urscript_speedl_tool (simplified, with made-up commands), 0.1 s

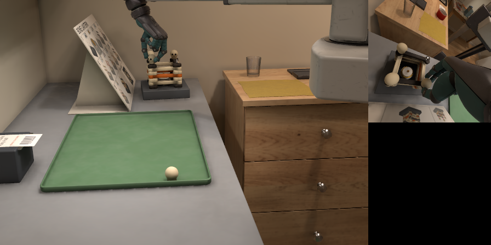R -113 289 1585, -23 97 6, 92 24 -30, 23, tips 15 28 122, 24 67 123, 6 65 123, -8 29 65, -17 31 57. Base. Camera 431, -1 31 95, 100 2 0

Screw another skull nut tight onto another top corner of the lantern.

speedl(in_tool([0.006, -0.001, -0.009, -0.01, -0.55, -2.22]), a=5)
rq_move(180)
set_thumb([0.003, -0.028, 0.001])
set_index([0.000, 0.024, 0.000])
set_middle([0.000, 0.023, 0.000])
set_ring([0.000, 0.000, 0.000])
set_little([0.000, 0.000, 0.000])
set_base([0.000, 0.000, 0.00])
